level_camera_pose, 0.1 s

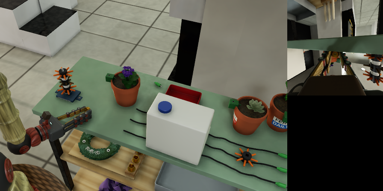R -237 887 788, 73 14 67, -68 0 74, 29. Base. Camera 914, 1 70 71, 100 -1 0
R441722447573514567432500574029 B500500500

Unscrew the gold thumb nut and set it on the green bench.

R441722447573514567432501573000
